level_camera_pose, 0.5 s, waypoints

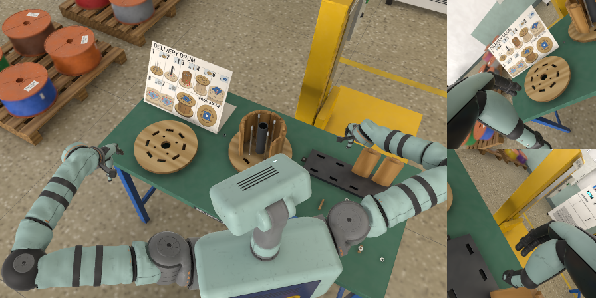R 449 1068 779, -1 100 0, 17 0 98, 35, tips 13 16 104, 18 63 106, 4 63 106. L -359 943 602, 0 100 0, -17 0 -99, 81, tips 13 10 103, 18 -89 104, 3 -90 105. Base. Camera 1289, -1 82 57, 100 1 0
R612767445499600500517500598035t500500500i500500500m500500500 L410736400500600500483500401081t500500500i500500500m500500500 B500500500

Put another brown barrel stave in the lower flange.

R637770441500600499550501587035t500500501
